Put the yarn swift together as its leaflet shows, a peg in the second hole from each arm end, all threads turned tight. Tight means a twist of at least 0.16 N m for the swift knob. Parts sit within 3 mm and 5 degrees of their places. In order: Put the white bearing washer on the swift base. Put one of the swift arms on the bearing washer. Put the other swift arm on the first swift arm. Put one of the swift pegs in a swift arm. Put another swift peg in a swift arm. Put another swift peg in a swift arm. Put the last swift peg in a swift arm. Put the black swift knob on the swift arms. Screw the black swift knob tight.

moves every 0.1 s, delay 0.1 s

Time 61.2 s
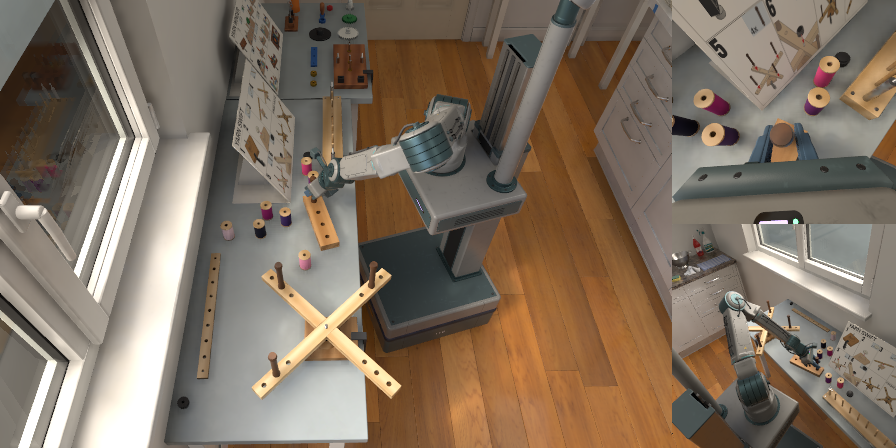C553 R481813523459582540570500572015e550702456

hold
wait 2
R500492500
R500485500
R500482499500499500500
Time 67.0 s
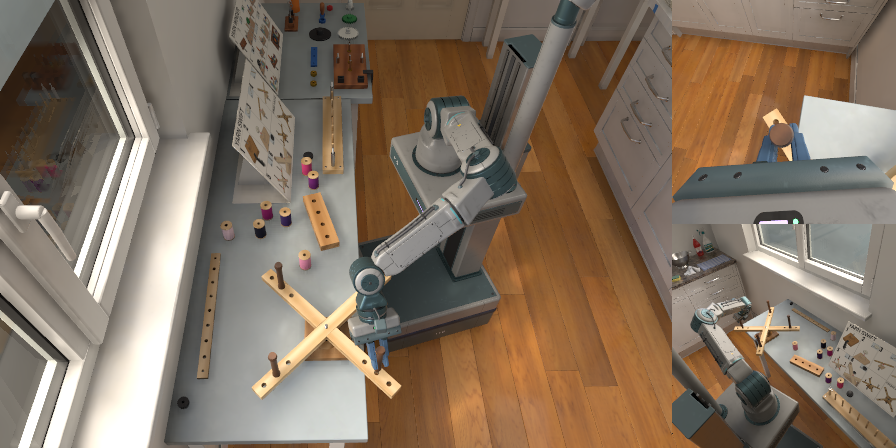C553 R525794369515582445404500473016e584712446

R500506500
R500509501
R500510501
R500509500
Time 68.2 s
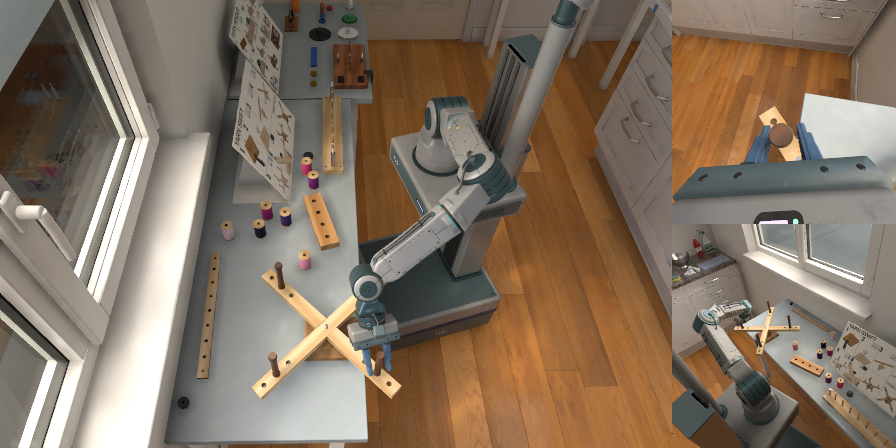C553 R524800368515582444404500473035e583715445

R500495504
R498487510e504491503
R496480516e504485506
R495476519e503482508
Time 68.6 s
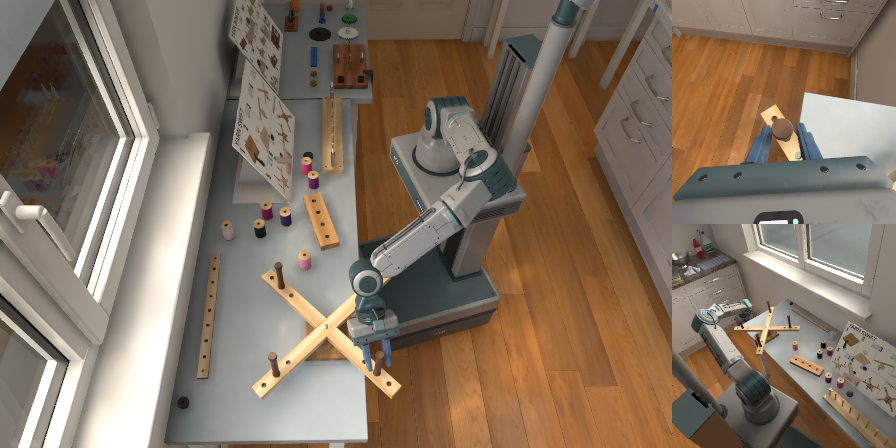C553 R524795372515582444404500473035e584711446

R492476524e502479510
R490479533e500477511
R486485543e498477512
R484491550501501500500e496479512
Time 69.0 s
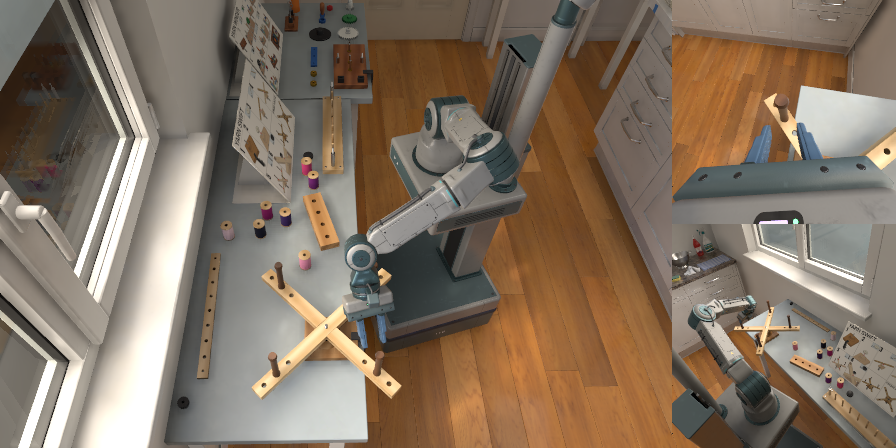C553 R520787386515581444404500473035e584701451

R483495554e493481511
R484499556e491483510
R484501556500501500500e488487508
R484503556e486490507
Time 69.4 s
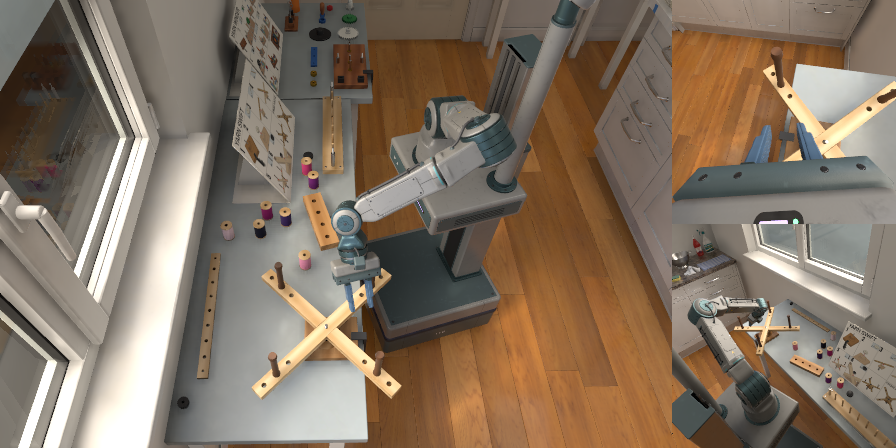C553 R513786409514582444403499475035e581694455

R484504556e483491506
R485505557501501499500e480493506
R485506556e478495505
R486507556500501500500e475497505
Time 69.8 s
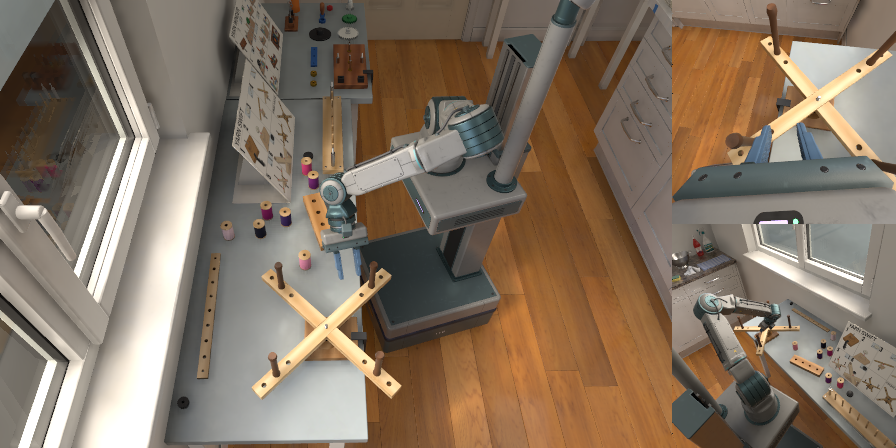C553 R507788433514582444403500476035e572691458

R485507556500501500505e473498505
R486507556501502500500e470500506
R487507556e468502506
R487507556500501500500e464504507
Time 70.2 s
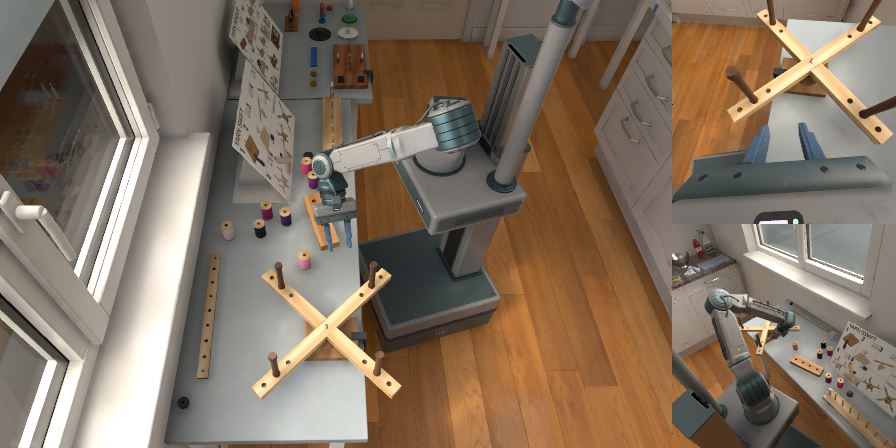C553 R501791456512582444402500478040e560691460

R486507557500501500500e461507509
R486507557500502499500e459508511
R488507556e457509514
R488508556500502500500e456510517
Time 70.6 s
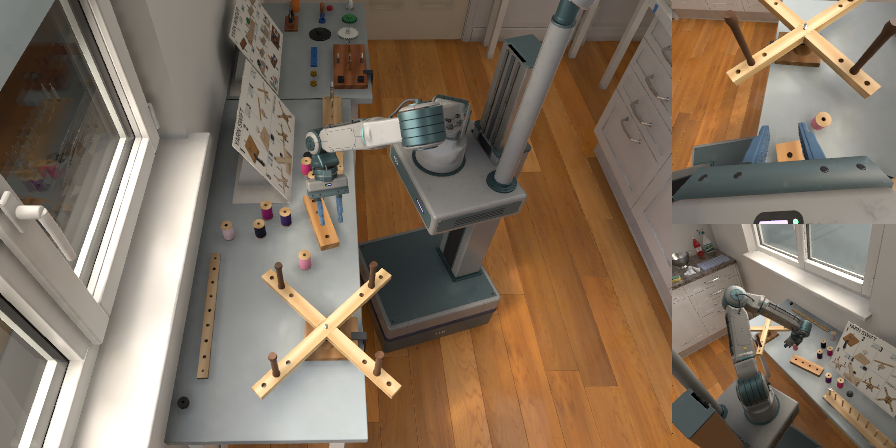C553 R496793480511581443402500481040e542694465

R488508556501502500500e456512520
R488508556501502500500e456513523
R488508556500502500504e455516527
R488509556500502500500e457516530
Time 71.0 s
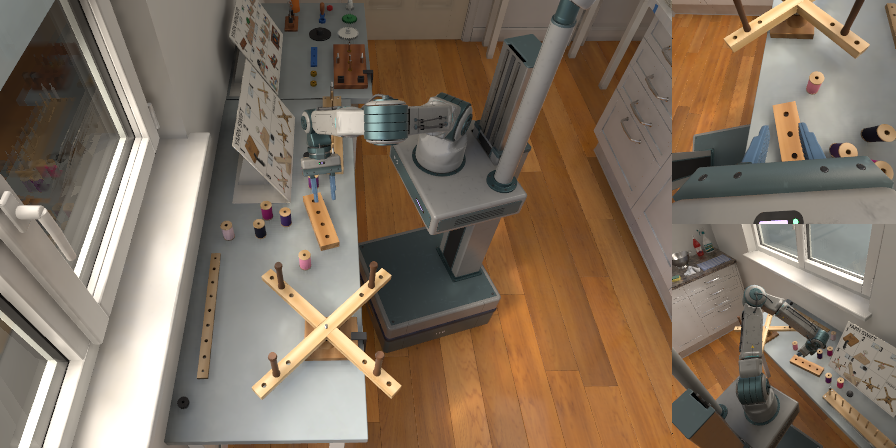C553 R491797504509581442401500484045e523699475

R488509556500502500500e459516534
R488509556500502500500e461516535
R489510556500503500500e463518539
R489511556500503500500e466519541
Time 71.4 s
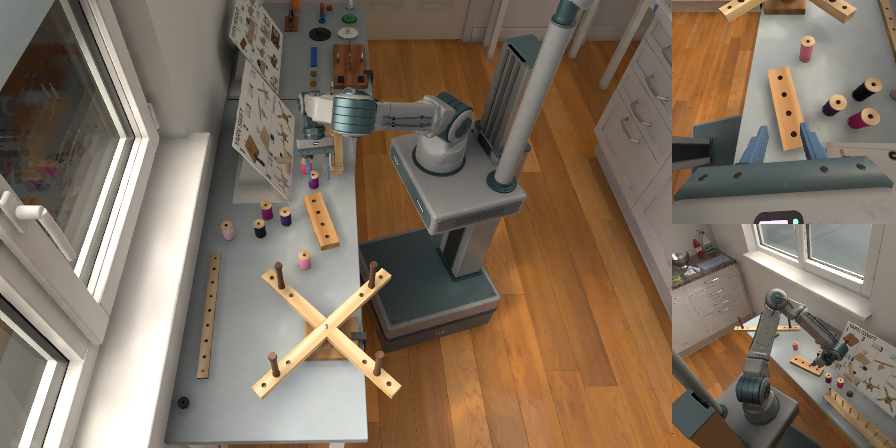C553 R486801528507581442401500487044e506707491

R489511555500503500500e469519543
R489512555500503500500e472521544
R489514555500503500500e476521546
R489516555501504500500e479523548
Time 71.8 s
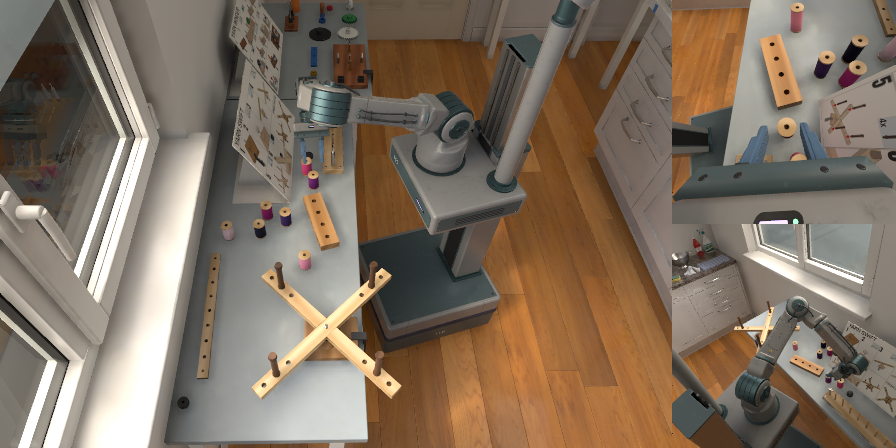C553 R482806551505581441400500491044e494715510

R490517552500504500500e483522546
R491520548500504500500e486524545
R492521540500504500500e490522538
R494519528500504500500e494518527
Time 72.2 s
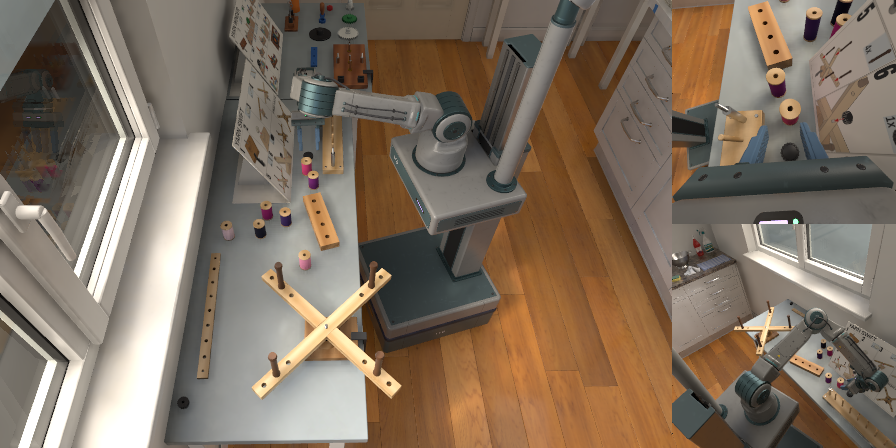C553 R478814572502581441400500497044e488725529

R497514515
hold
hold
hold
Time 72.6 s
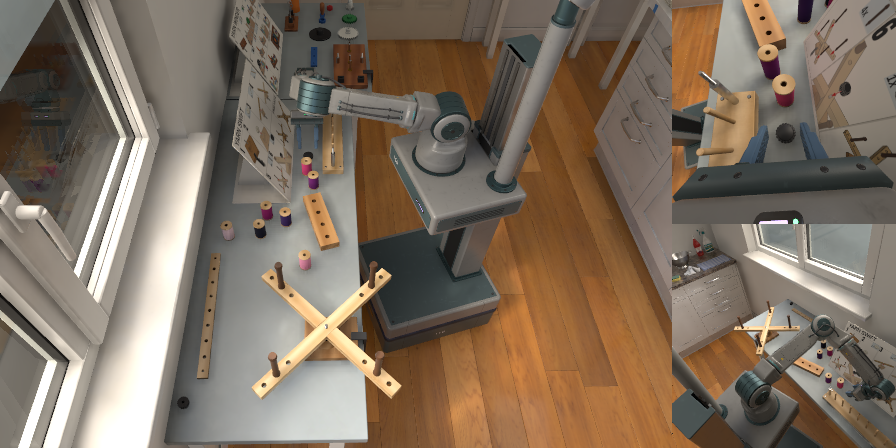C553 R477818576501580441400500499044e487729533

hold
R499506499
R499513499501501501500
R500518499
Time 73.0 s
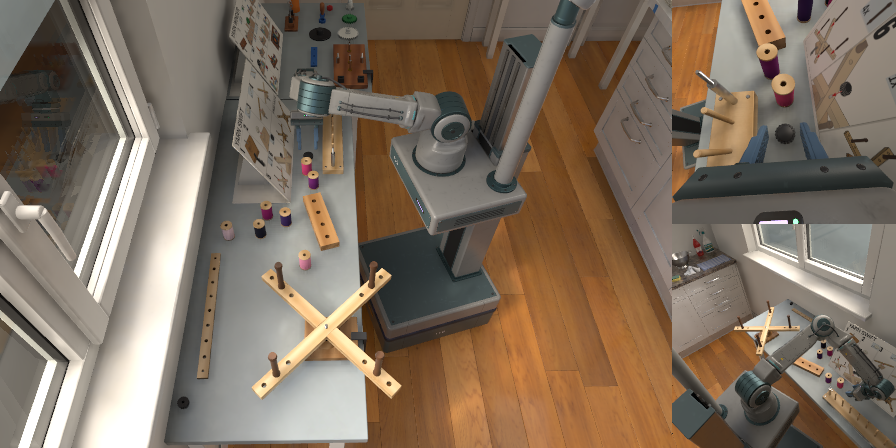C553 R477820575500581441400500499044e487730533

R501518499
R500516499
R500512500e498512500
R500507500e499507499
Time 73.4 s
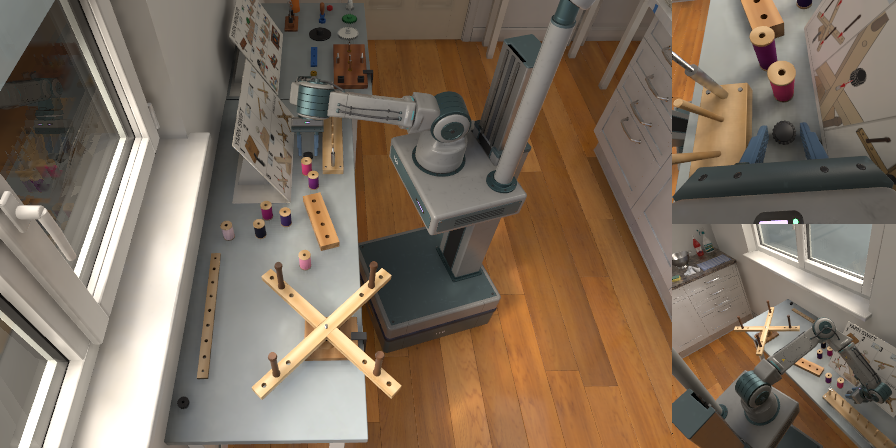C553 R477827575500581441400499500044e486734534

hold
hold
R500500500500500500460
R500500500500500500460
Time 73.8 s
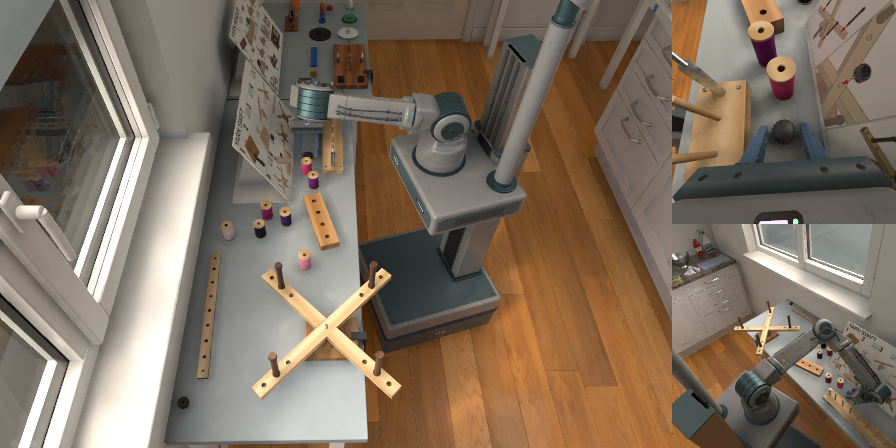C553 R477828575500581442400499500041e486735534

R500500500500500500460
hold
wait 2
R500491500
R500482499
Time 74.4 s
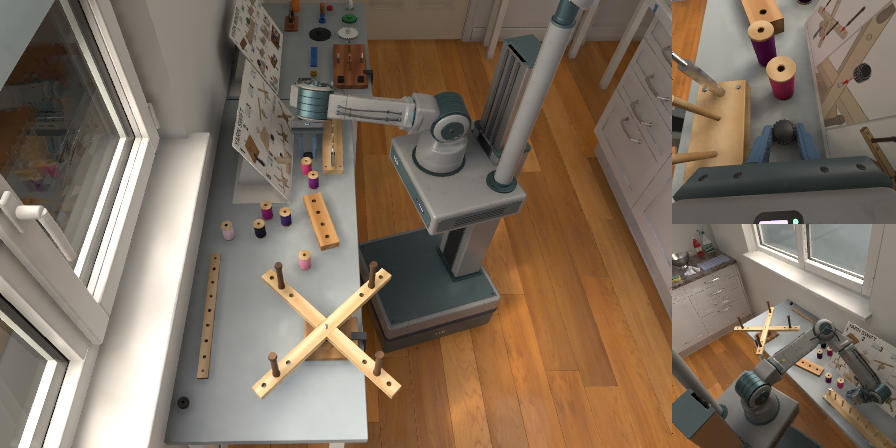C553 R477827575500581442400499500033e486734534

R501473496500501500500e503482491
R502467490e505477485
R503462479500502499500e508471475
R504460468500503499500e512467466
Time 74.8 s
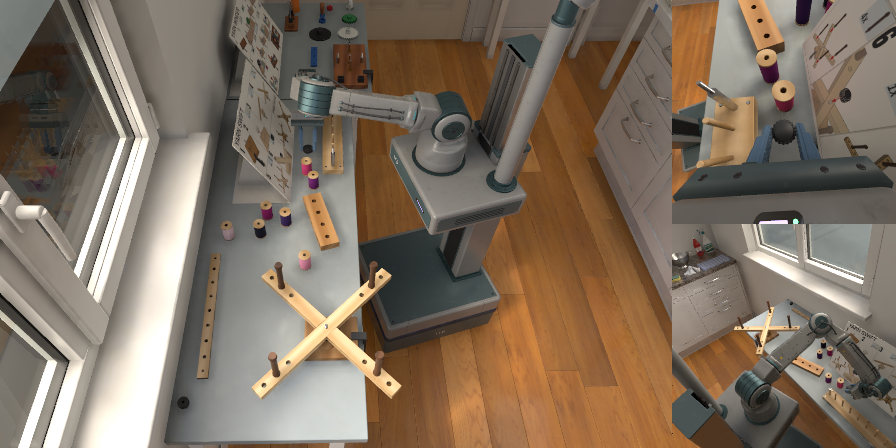C553 R477813571499581442400500502033e488724527

R505465458500503500500e516467459
R506472452499502500500e519470457
R507479449499502500500e522473456
R507483447500502500500e525476455
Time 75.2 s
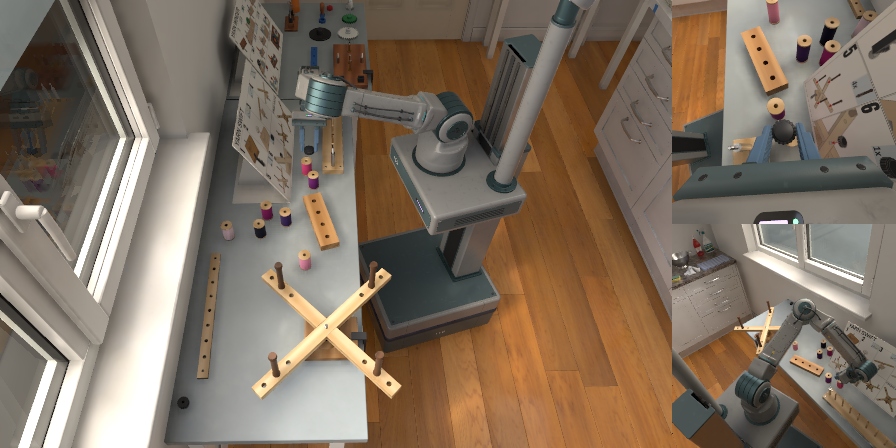C553 R480801551496581442400500506033e496711509

R506487446500502500500e527479455
R506490445499502499500e529481457
R507493444499502500500e532483459
R507494444500502500500e536484460
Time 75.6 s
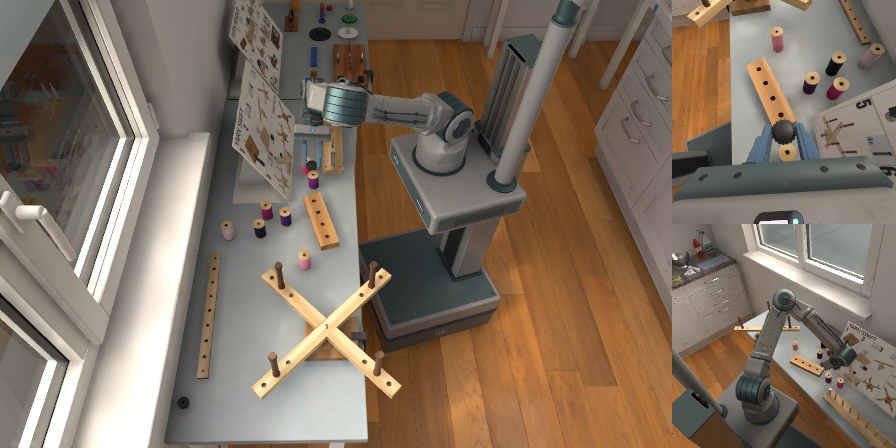C553 R482796528495581442400500509033e509702490

R507495445500502500500e538486462
R507496445500502500500e539488465
R507497444499502500500e540489468
R507497444500502500500e542490471
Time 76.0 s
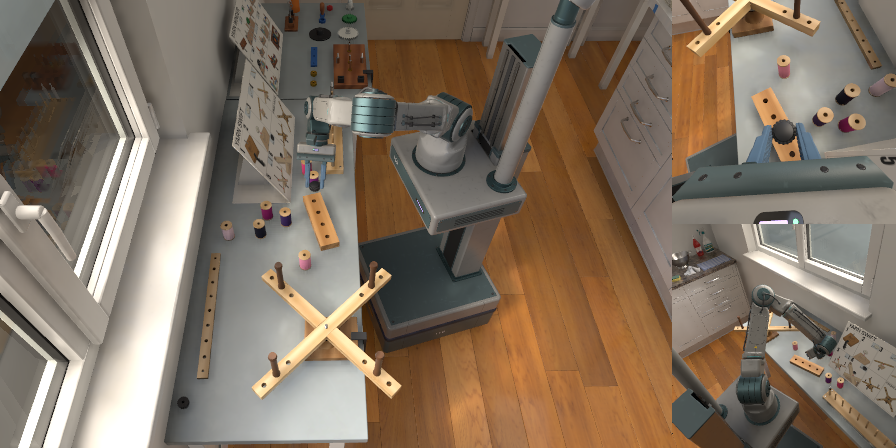C553 R485795504493581442401500512033e526697475

R506498444500502500500e543491473
R506499444500502500500e542493477
R507500444499502500500e541495480
R507499445499502501500e540496482
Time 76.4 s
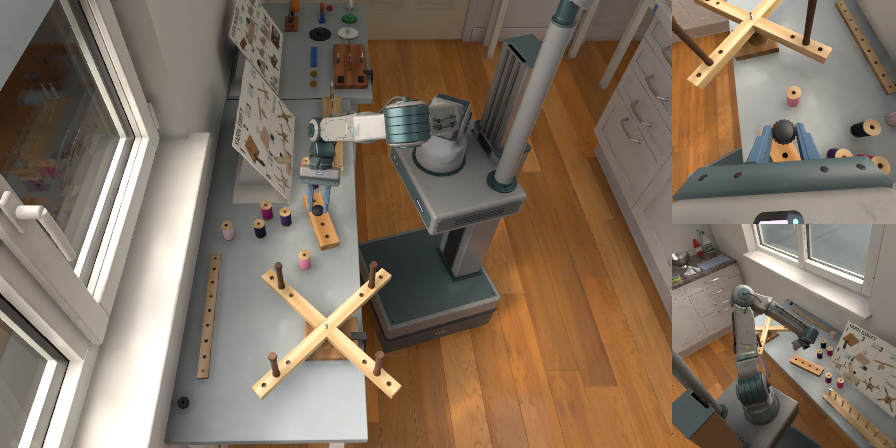C553 R488794480492581442401500515033e544694465

R507500445500502501500e539497484
R507501444500502500500e537499486
R506501444499502500500e534502488
R506501444499502500500e532503489
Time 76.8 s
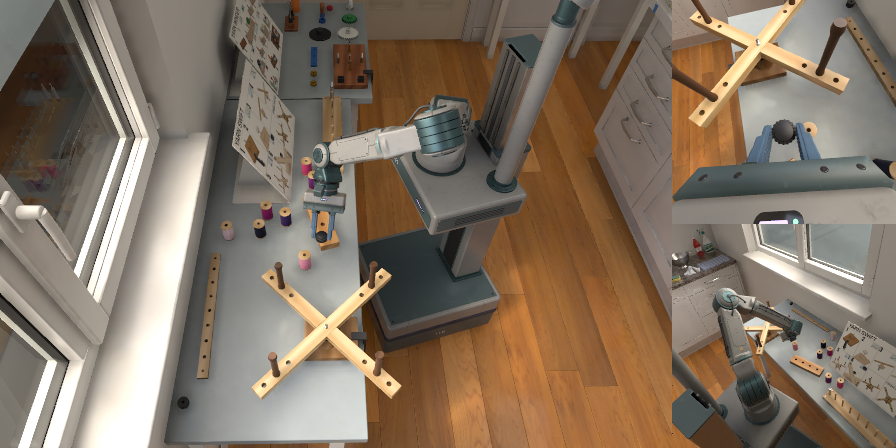C553 R490795457490581442402500518033e559694459

R507502445500502500500e529504491
R507503445500502500500e526506491
R507504445500502501500e523508491
R506505445499503501500e520510491
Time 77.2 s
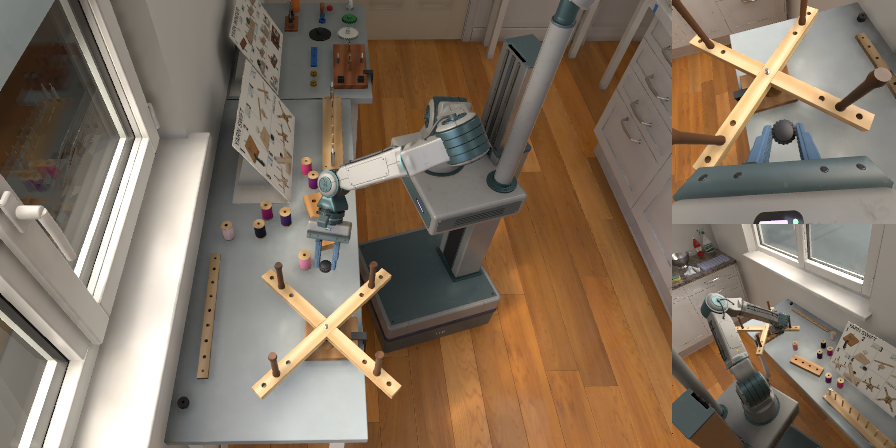C553 R493796433488581443402500521033e571696455

R506507447e516513491
R504509452500502500500e512515490
R503510463500502500500
R501510476499502500500
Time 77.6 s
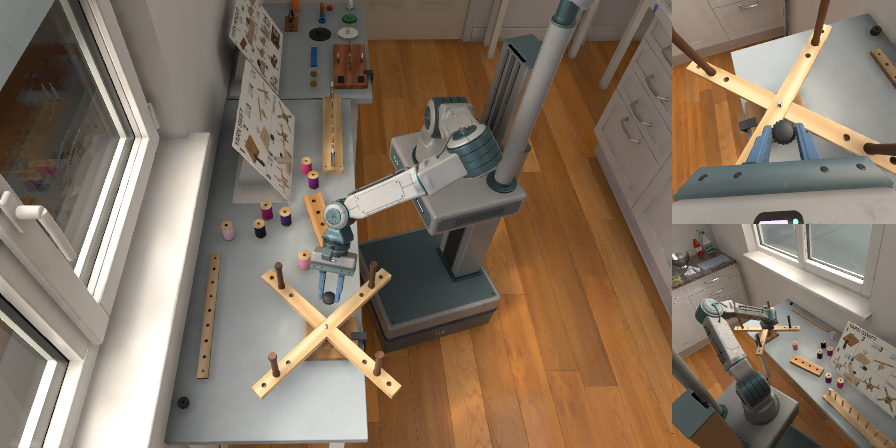C553 R495800413486581443403500524033e576702451

R501506489
R500502497500501500500
hold
hold
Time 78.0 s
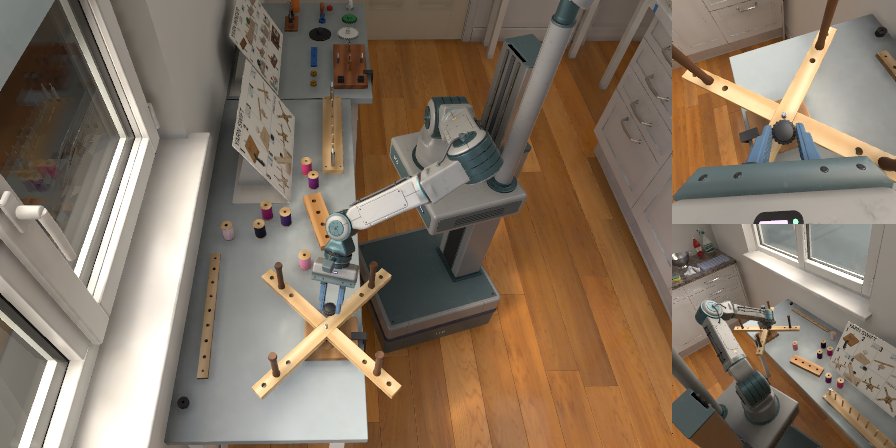C553 R495801410485581443403500525033e576703450

R498500496
R497500491
R496501487
R496502486
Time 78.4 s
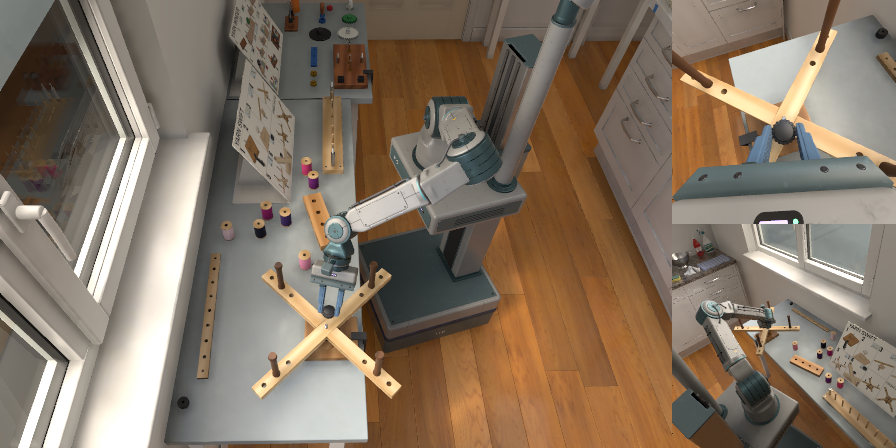C553 R494802406485581443403500525033e575704449

R497503488e500509496
R498504491
R499504494
R499504497
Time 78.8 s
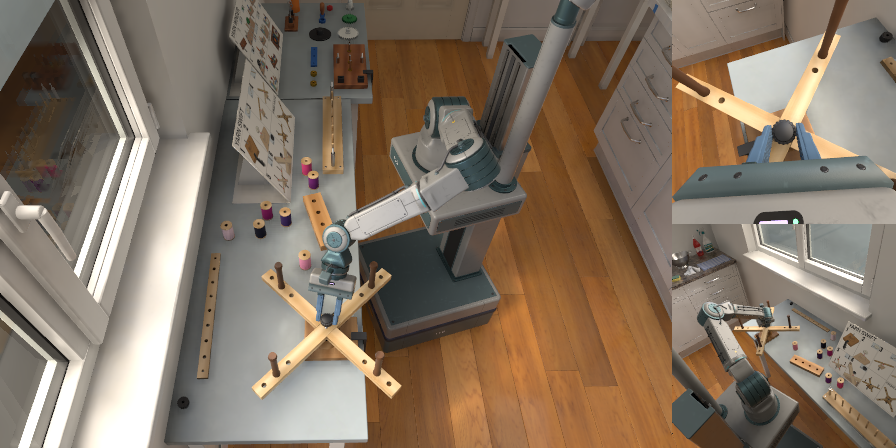C553 R493803402485581443403500525033e575707448

R499506500
R499507500
R499508500
R500508501
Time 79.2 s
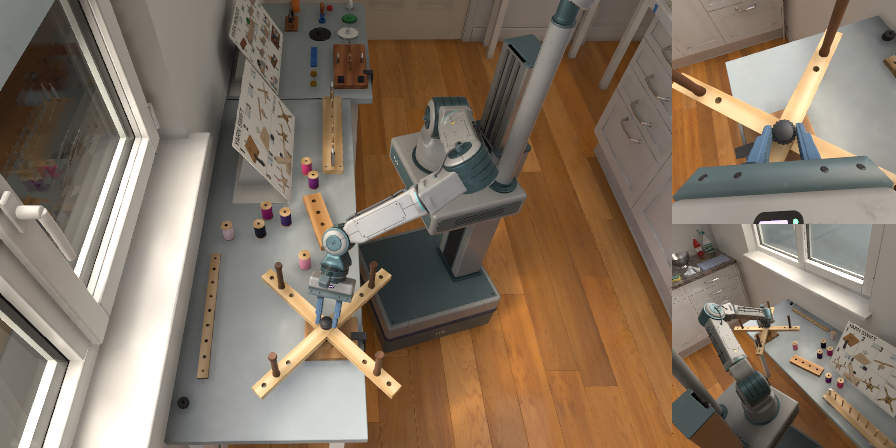C553 R493806402485581443403500525033e574709447

hold
hold
R500502501500508500500
R500502501500516500500e517500499
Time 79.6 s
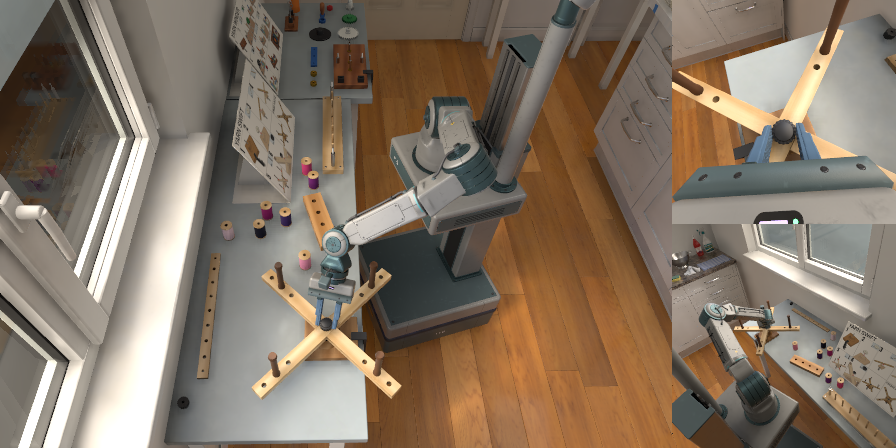C553 R493807402483581443404500529033e575709447

R500502501501520500500
R500502501501520500500
R500502501500520500500
R500502501500521500500e514498501
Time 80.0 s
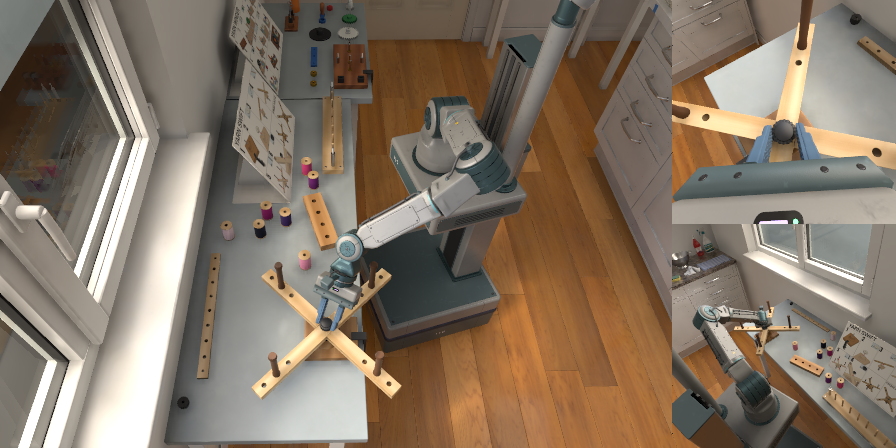C553 R492807402467580450417500555033e582708447

R500502501501521500500
R500502501500519499513
R500501501500511499500
R499499500500504500500
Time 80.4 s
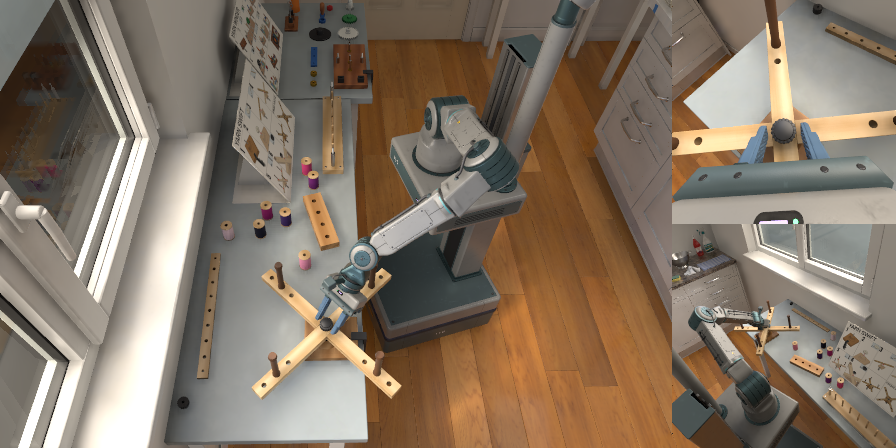C553 R492807402456581460433501574046e584706448

hold
R501501500501499499500e501500500
R501501500505496495500e488495502
R500501500509492491500
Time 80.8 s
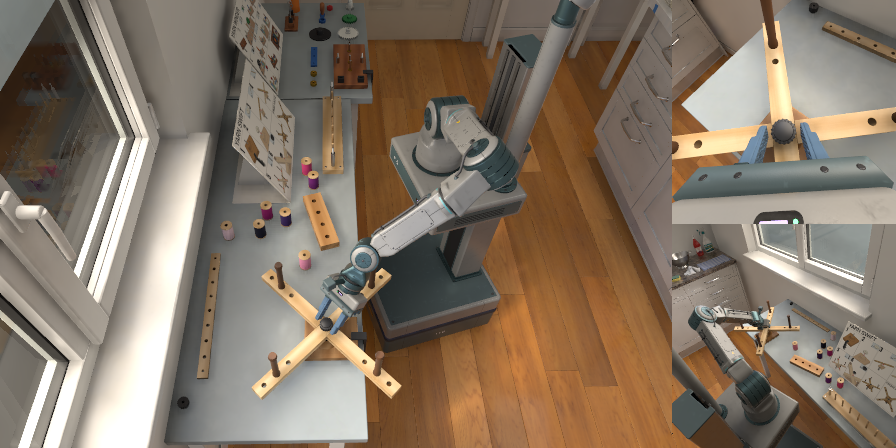C553 R493808402459583462432500573046e583706449

R499500500512490488500
R501501501513489488500
R502501502514489489500
R501500502514489490500
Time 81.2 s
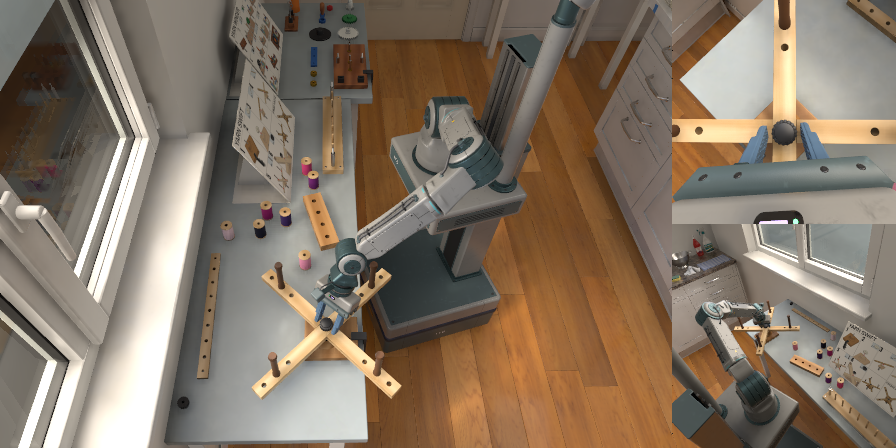C553 R493808402479594474421500562046e575707448

R500500501514490490500e485519493
R500500501514490490500
R501500501515489491500
R501499502514486493500
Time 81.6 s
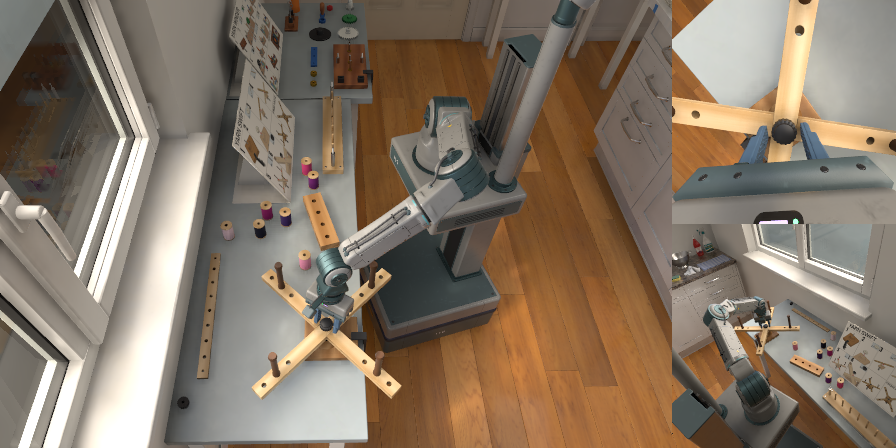C553 R493808403495600492413500549046e568715446

R501500501509471496500
R500500500503455498500
R500499500500446499500e492492505
R500499500500444500500
